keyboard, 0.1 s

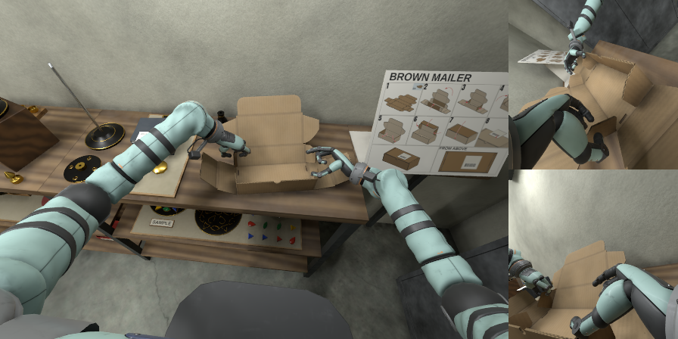R 168 508 400, -96 29 0, -6 -17 98, 41, tips 15 3 102, 12 77 105, 5 37 62. L -62 529 441, -1 99 17, -100 0 -6, 12, tips 14 -21 90, 14 -57 92, 6 -36 62. Base. Head 6 50. Camera 578, 0 80 59, 100 1 0

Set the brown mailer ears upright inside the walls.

R> z6 thumb 0 -1 -1 L> x6 index 0 1 0
